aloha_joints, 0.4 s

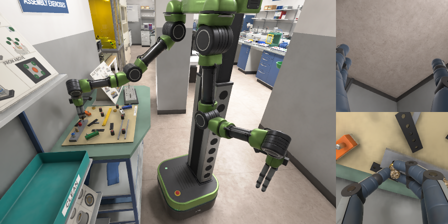R joints -8 46 43 -40 -88 -91, 730 -198 70, 1 0 -100, -18 98 0, 3, tips 0 -9 145, 12 10 146, -12 12 147. L joints 100 0 110 -44 -108 -94, -59 577 49, -4 6 -100, -95 -33 2, 126, tips 0 75 145, 12 -74 147, -12 -74 147. Torso joints 673. Base. Camera 532 863 649, -31 -80 -51, -94 35 2
[1.747, -0.005, 1.922, -0.762, -1.877, -1.646, 1.00, 0.000, 0.075, 0.145, 0.012, -0.074, 0.147, -0.012, -0.074, 0.147, -0.144, 0.809, 0.756, -0.701, -1.534, -1.593, 0.03, 0.000, -0.009, 0.145, 0.012, 0.010, 0.146, -0.012, 0.012, 0.147, 0.673, 0.000, 0.000, 0.000]

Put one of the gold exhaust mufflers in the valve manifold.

[1.748, -0.006, 1.923, -0.762, -1.877, -1.647, 1.00, 0.000, 0.075, 0.145, 0.012, -0.074, 0.147, -0.012, -0.074, 0.147, -0.101, 0.648, 1.239, -0.705, -1.756, -1.835, 0.00, 0.000, 0.001, 0.140, 0.012, 0.002, 0.143, -0.012, 0.002, 0.143, 0.673, 0.000, 0.000, 0.000]
